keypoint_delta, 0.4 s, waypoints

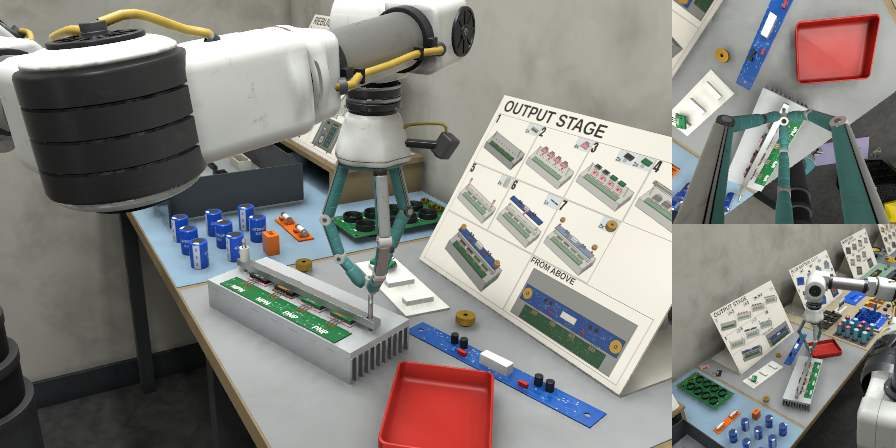R 40 352 718, 0 100 0, -74 0 -67, 10, tips 0 -12 199, 10 6 199, -9 5 199. Base. Camera 1246, 0 36 93, 100 0 0

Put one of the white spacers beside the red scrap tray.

R474505434494501492508501505t500505498i494497498m507496497 B500500500
